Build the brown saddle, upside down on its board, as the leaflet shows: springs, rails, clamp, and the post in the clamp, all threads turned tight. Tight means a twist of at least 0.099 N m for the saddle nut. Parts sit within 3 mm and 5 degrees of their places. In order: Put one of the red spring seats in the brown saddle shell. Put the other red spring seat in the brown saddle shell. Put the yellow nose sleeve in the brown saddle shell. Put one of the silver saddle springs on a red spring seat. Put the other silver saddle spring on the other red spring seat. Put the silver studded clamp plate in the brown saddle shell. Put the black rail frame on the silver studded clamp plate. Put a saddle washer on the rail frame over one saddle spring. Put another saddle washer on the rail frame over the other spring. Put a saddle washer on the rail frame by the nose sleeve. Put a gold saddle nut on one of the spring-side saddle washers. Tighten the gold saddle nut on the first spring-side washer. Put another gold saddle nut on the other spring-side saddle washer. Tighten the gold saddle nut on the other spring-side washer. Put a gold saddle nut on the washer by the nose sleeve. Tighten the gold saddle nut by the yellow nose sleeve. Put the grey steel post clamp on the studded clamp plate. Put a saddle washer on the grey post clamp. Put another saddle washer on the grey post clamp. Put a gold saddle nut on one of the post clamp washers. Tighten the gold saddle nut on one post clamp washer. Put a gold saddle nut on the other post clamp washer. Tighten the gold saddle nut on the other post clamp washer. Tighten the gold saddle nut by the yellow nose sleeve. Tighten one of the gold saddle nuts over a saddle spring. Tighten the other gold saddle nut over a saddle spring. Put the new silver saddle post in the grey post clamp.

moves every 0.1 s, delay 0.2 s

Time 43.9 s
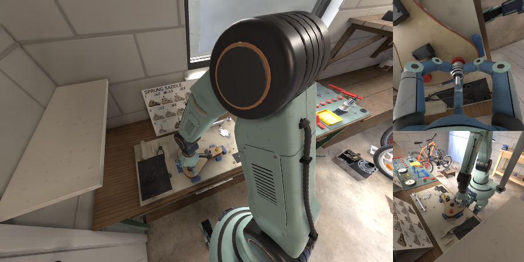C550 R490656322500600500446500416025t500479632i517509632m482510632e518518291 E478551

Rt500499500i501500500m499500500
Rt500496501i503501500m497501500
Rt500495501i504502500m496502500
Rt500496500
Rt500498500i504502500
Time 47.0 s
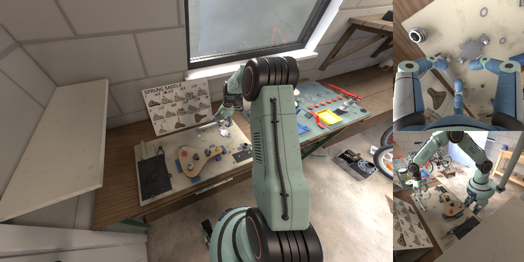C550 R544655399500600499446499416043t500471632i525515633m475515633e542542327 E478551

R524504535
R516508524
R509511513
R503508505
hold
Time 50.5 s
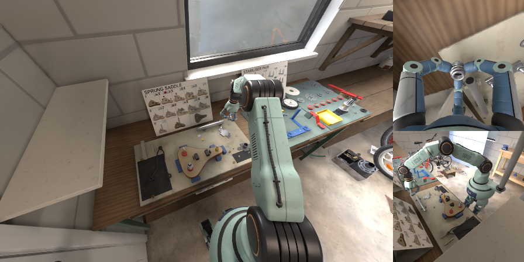C550 R556663416500600500446500416026t500478632i517510632m482510632e549563339 E478551

R466484468
R464488465
R464489465t500503499i495497498m505498498
R464490464t500504498i495497497m506497497
R463490464i494496497
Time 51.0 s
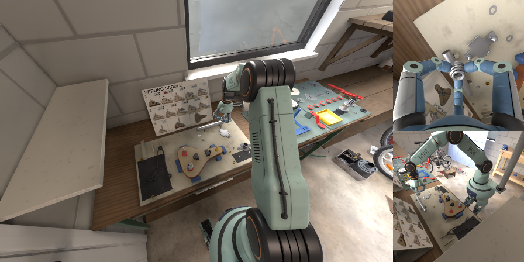C550 R540652400501600501446501416026t500478632i517510632m482510632e541544328 E478551

R463490464m506497496
R463490464t500504498
R464490465
R464491465m506497497
R464491465
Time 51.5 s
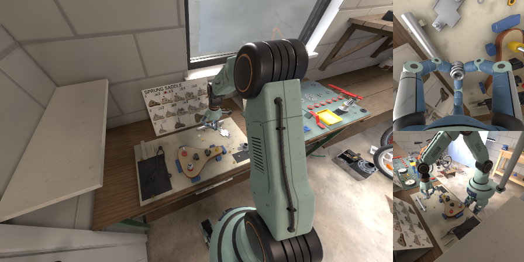C550 R520647380501600501446501416025t500478632i517509632m483509632e532531315 E478551

R464490465
R464490465
R464490465m505497498
R463490465i494497496m505497497
R465491466
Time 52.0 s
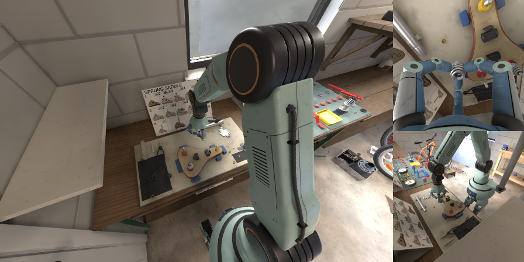C550 R500642361501600501446501416025t500478632i517509632m483509632e526522303 E478551

R468492469
R472494473m506497497
R483501484
R492507492i496497497m505498497
R496507497t500503498i496498498m504498498
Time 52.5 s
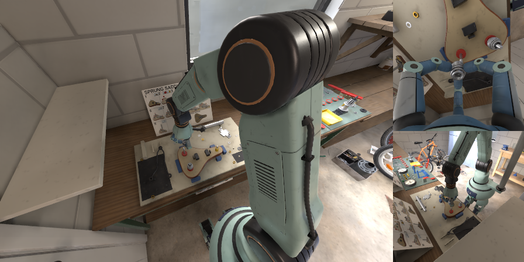C550 R483638345501600501446501416025t500478632i517509632m483509632e521518293 E478551

Ri497498498
Rt500503499i496498498
hold
R501500500
R500502500
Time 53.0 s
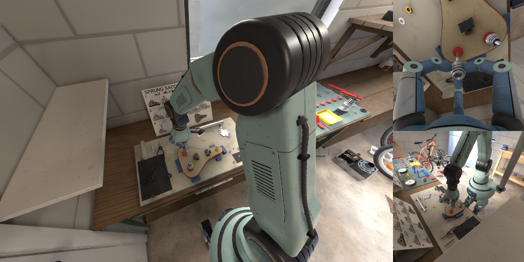C550 R481640343500600500446500416025t500478632i518509632m483510632e520519293 E478551

R500505500
R500506500
R500506500
R500505500
R500505500
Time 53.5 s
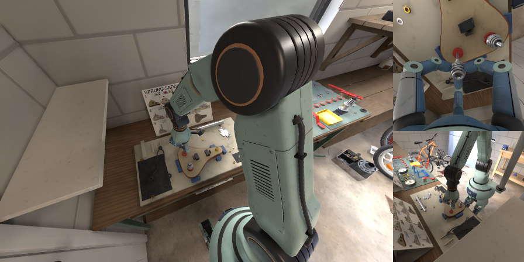C550 R481642343500600500446500416025t500478632i518509632m483510632e519519294 E478551

R500505500
R500504501
hold
R500500500
hold
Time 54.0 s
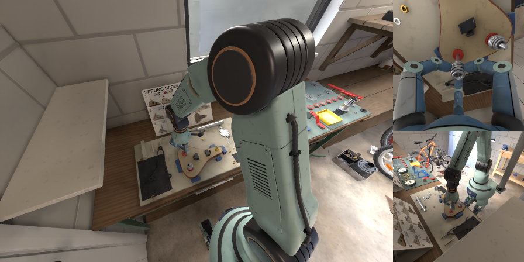C550 R481644343500600500446500416025t500478632i518509632m483510632e518520295 E478551

hold
R500506500
R500514500
R500521500
R500524500501500500500
R500520499
R500513499
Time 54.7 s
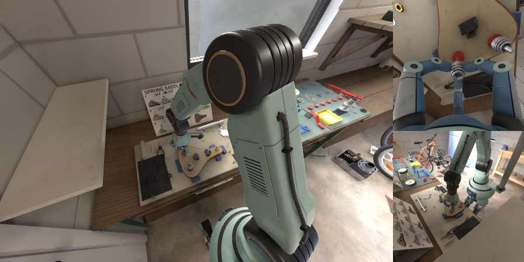C550 R481650343500600500446500416025t500478632i518509632m483510632e516523298 E478551

R500506499
R501502500
hold
R500500500
Ri497498498m503498498
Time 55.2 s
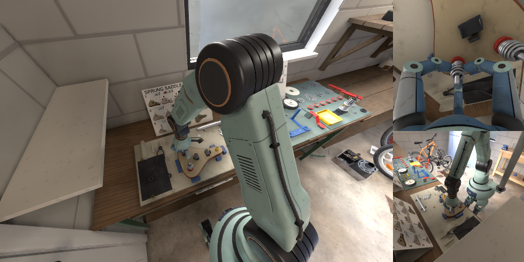C550 R481656343500600501446501416025t500478632i518509632m483510632e514526301 E478551

Rt500501499i499499499m501499499
Rt500499500i501500500m499500500
Rt500497500i502501500m498501500
Rt500495500i504502500m496502500
hold
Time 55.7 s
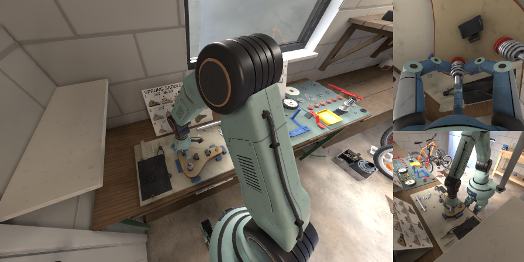C550 R481656343500600501446501416028t500477632i519510632m481510633e514526301 E478551

Rt500499500i503502500m497502500
Rm498502500
hold
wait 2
R500491500
R502481501
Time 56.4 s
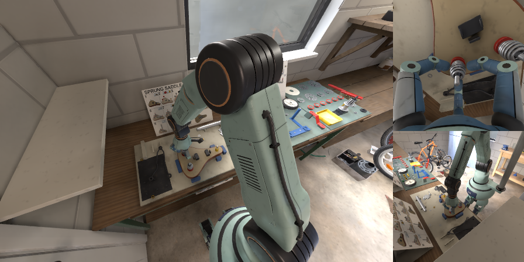C550 R481656343500600501446501416036t500474632i523512632m477513632e514526301 E478551

R508472504500499500500i500501500
R516469509500498500500t500505500i496498500m504498500
R527478515499497500500
R537491520499496500500m504498500
R541503523500496499500t500503500i496498500m504498500
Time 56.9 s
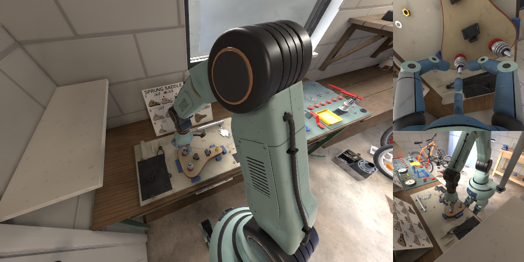C550 R485645345500600501447501415035t500475632i522513632m478513632e519520296 E478551

R543511524500496499500m504498500
R544514524500495500500t500503500m503498500
R545514524500495500500t500500499m502499499
R545514524501496499500t500502498i495497497m505497497
R544514523501496499500t500499500i499500500m501499499
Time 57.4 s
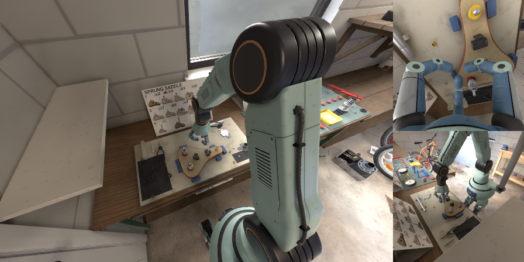C550 R507647357500600500454500411023t500480632i517510632m484510633e528521302 E478551

R543514523500495500500t500502500i497498499m503498499
R543513523500495500500t500499502i502501502m498501502
R545514524501496499500t500501500i499499500m501499500
R544514523501496499500t500500501i502501502m498501502
R540513521500496499500i501501501
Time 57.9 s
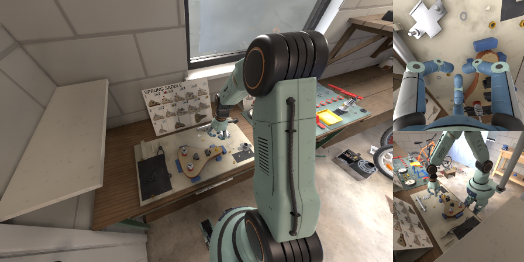C550 R531654370499600499462499407018t500482632i514508631m486508631e537528313 E478551

R534512519501496500500m498501501
R523513513
R512513506
R504508502500500499500
hold
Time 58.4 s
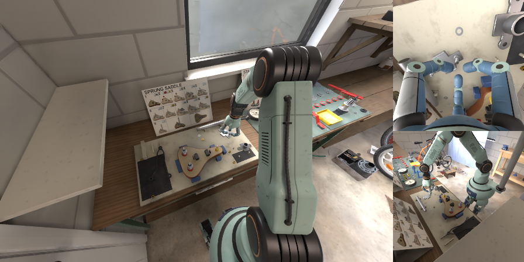C550 R551662380499600500469500405020t500482633i515509633m484509633e545536322 E478551

hold
hold
R499504500500504500500
R499508500500507500500
R500512500500508500500
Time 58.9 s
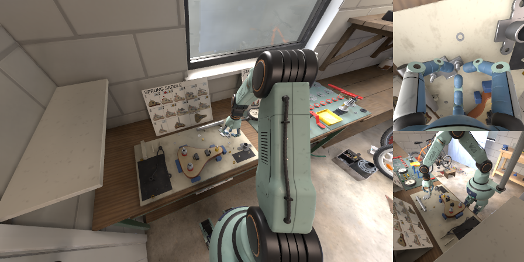C550 R552664381500600500469500405020t500482633i515509633m484509633e546537323 E478551

R500514499500507500500
R500513500
R500510500
R500505500
R500503499
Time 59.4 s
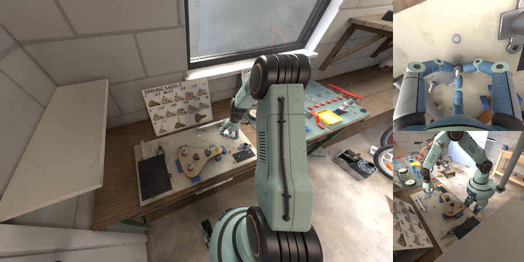C550 R552670381500600500458500409020t500482633i515509633m484509633e546541326 E478551

hold
Rt500504501i496497500m504498501
hold
Rt500504501i496497500
Rt500500499i497499498m501500500
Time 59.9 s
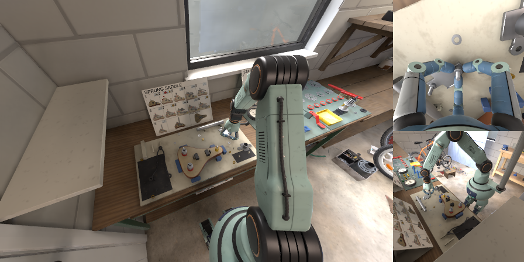C550 R552671381500600500458500409016t500484632i514508633m486508632e546541327 E478551

Rt500503497i492496494m506497496
Rt500507495i487493490m511494492
R500502500t500508495i486492489m512494492
hold
hold
R500492500
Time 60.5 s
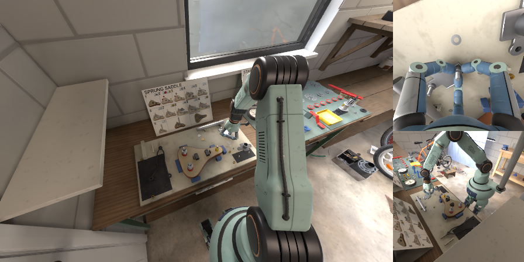C550 R552671381500600500458500409013t500486631i513507633m487507631e546541327 E478551

R499481500500502500500
R495468497501505500500
R491462493500509500500
R487469489500513500500
R484480487500516500500
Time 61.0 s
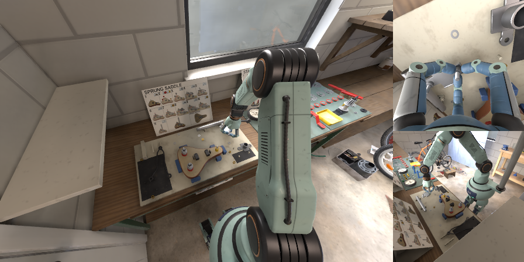C550 R550661380500600501453501412013t500486631i512508633m487506631e545536322 E478551

R482489486500518500500
R482495486499518500500
R482498486499518500500
R482498486500518500500
R482499485500519500500
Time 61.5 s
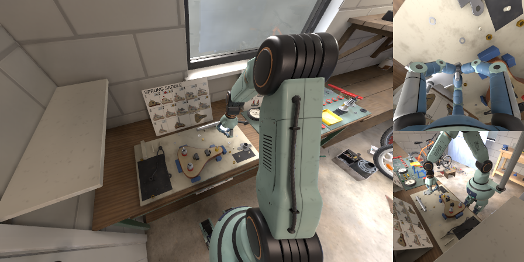C550 R543653373500600500430500428013t500486631i512508633m487506631e541528314 E478551

R482499485500518500500
R483499486500518500500
R482498486500518501500
R482498485500518501500i488491489m513496492
R482498485500518500500
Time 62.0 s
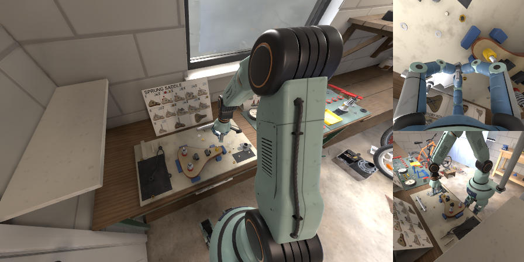C550 R532652365501600500408501460013t500486631i512508633m487506631e537525309 E478551

R482498485500518500500
R482499486500518500500
R482499485499519500500
R482498485499518501500
R482498485500518501500
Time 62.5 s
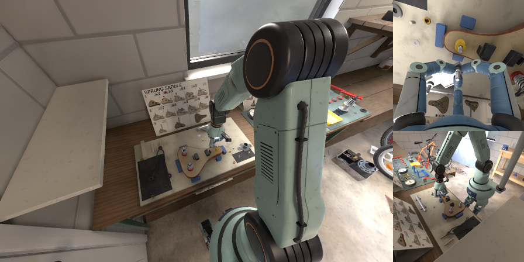C550 R522652357501600500400501493013t500486631i512508633m487506631e533522304 E478551

R482499486500518500500
R482499486500518500500
R482498486500518500500
R483498485500518500500
R482499485500519500500
